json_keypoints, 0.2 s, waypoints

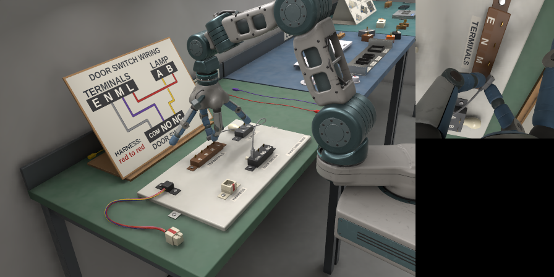R 563 156 66, 0 0 -100, 95 -33 0, 5, tips 0 -11 157, 121 0 141, 0 13 158, -118 0 143. Base. Camera -187 862 601, 65 -60 -47, -70 -71 -8
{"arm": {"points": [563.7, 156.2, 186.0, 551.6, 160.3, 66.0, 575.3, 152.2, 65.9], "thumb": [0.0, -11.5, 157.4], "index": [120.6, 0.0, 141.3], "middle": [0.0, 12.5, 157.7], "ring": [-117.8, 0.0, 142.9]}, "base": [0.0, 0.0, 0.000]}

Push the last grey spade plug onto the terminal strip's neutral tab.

{"arm": {"points": [564.1, 156.8, 185.7, 554.4, 160.2, 65.8, 573.3, 153.7, 65.7], "thumb": [0.0, -9.6, 156.5], "index": [120.5, 0.0, 141.5], "middle": [0.0, 9.7, 156.4], "ring": [-117.9, 0.0, 142.8]}}
